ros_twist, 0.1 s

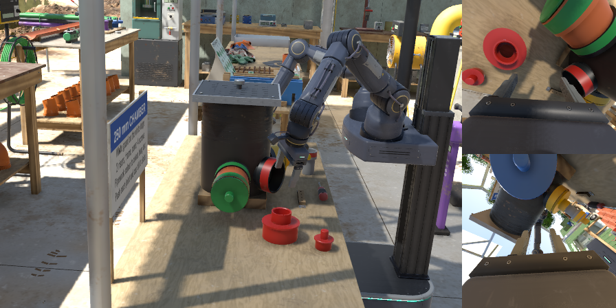R 511 -45 861, 0 100 0, -77 0 -64, 43. L 435 548 846, 16 -27 -95, 43 -84 32, 88. Base. Camera 528 2190 1420, 5 -95 -30, -100 -6 4

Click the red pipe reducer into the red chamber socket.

right_twist: {linear: {x: -0.004, y: 0.004, z: 0.006}, angular: {x: 0.00, y: 0.00, z: 0.00}}
right_gripper: {position: 0.043}
left_twist: {linear: {x: 0.017, y: 0.169, z: -0.060}, angular: {x: 0.63, y: 0.41, z: 0.11}}
left_gripper: {position: 0.088}
cmd_vel: {linear: {x: 0.000, y: 0.000}, angular: {z: 0.00}}
